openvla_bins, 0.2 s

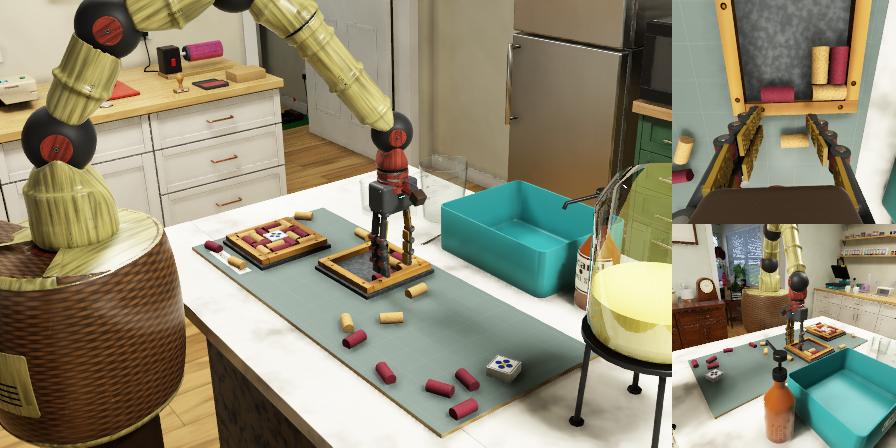R 121 76 1711, 4 92 40, 80 -27 53, 56. Base. Camera 832, -5 -92 -40

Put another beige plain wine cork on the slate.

148 133 114 128 125 127 109 128 128 128
